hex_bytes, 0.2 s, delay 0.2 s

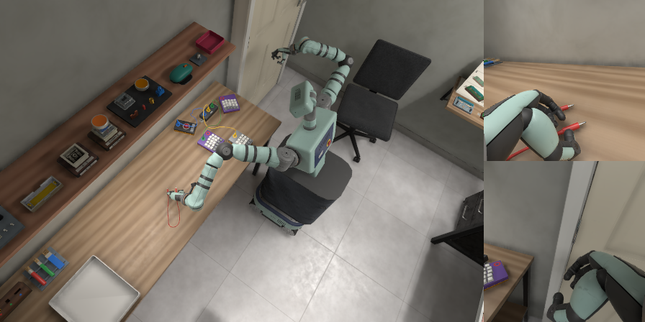R 355 1291 1363, -38 85 -36, -69 0 72, 14, tips 14 21 91, 14 58 92, 5 36 63. L -179 1525 588, -10 78 62, 99 0 17, 9, tips 14 -24 90, 15 -55 91, 5 -36 62. Base. Camera 1533, 10 88 46, 99 -12 0

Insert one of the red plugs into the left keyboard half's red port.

800800800800800800D398008008008008008008008008007F3801810800800800E537FE7FE8007FD815802800800800800800800
